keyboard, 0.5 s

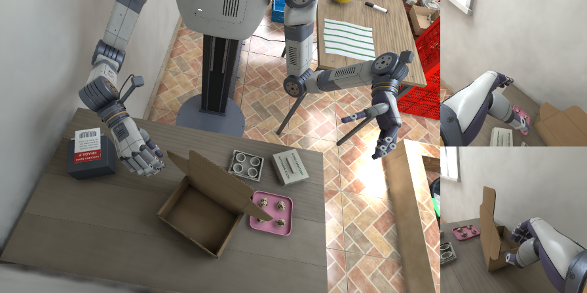R -110 604 243, 59 77 -24, 21 -44 -87, 32, tips 16 24 124, 21 70 125, 4 71 125, -12 72 122, -27 74 109. L 420 512 291, -78 34 -52, -55 1 83, 96, tips 15 12 123, 21 -106 124, 4 -106 125, -13 -107 122, -28 -104 102. Base. Camera 1583, 8 90 43, 100 -9 0

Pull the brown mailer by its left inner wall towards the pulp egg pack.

R> d19 f43 s53 i5 q22 j21 z3 thumb -1 -4 1 index 0 3 0 middle 0 1 0
